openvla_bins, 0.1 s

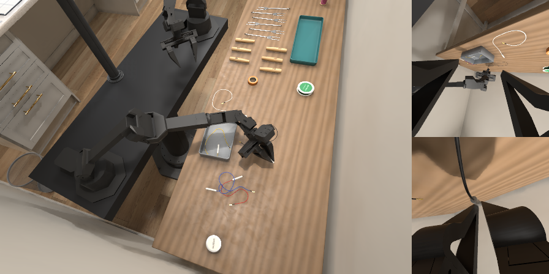R 233 81 794, 64 75 17, 72 -66 23, 6. L -75 -306 910, 36 91 20, 92 -38 9, 66. Camera 818, -11 -46 -88

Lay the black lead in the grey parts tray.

126 119 110 131 127 123 0 128 128 128 128 128 128 255
